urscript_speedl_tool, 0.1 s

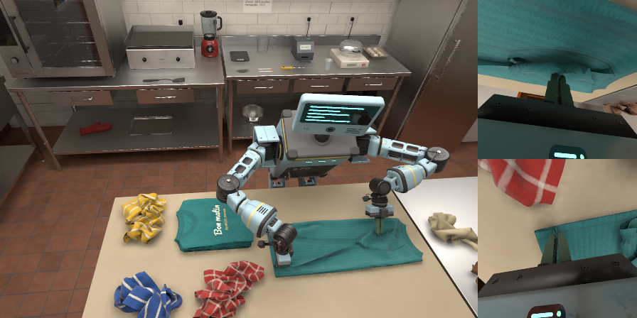R 200 1150 624, -1 100 -1, -11 0 99, 5. L 680 1126 784, 6 82 -57, 99 0 11, 4. Base. Camera 2004, 2 67 75, 100 -3 0

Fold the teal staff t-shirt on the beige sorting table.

speedl(in_tool([-0.003, 0.015, 0.003, 0.00, 0.00, 0.00]), a=5) # right
rq_move(255) # right
speedl(in_tool([0.040, 0.003, 0.025, 0.00, 0.00, 0.00]), a=5) # left
rq_move(241) # left
set_base([0.000, 0.000, 0.00])
